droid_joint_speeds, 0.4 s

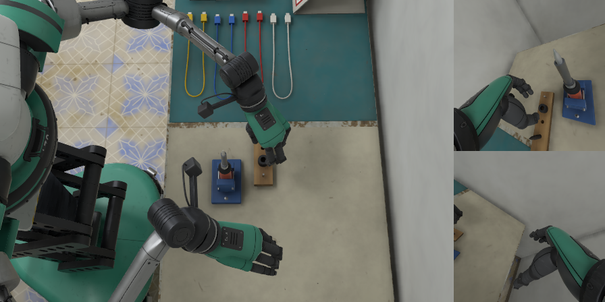R joints 90 50 -58 108 -117 94 -131, 541 -181 276, 0 0 -100, 100 0 0, 96, tips 15 -12 123, 21 106 124, 4 106 125, -13 107 122, -28 104 102. L joints 62 37 -51 96 65 -70 -3, 562 86 97, 0 -1 -100, -68 74 0, 43, tips 15 -18 124, 24 -76 125, 6 -76 126, -10 -40 66, -22 -39 59. Torso joints 239. Camera 578 -421 1347, -7 37 -93, 99 10 -4

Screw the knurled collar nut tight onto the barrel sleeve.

[0.00, 0.00, 0.00, 0.00, 0.00, 0.00, 0.00, 0.00, 0.000, 0.000, 0.000, 0.000, 0.000, 0.000, 0.000, 0.000, 0.000, 0.000, 0.000, 0.000, 0.000, 0.000, 0.000, -0.05, 0.00, -0.02, -0.01, -0.03, 0.06, -0.01, 0.54, 0.000, 0.000, 0.000, 0.000, 0.000, 0.000, 0.000, 0.000, 0.000, 0.000, 0.000, 0.000, 0.000, 0.000, 0.000, 0.000]
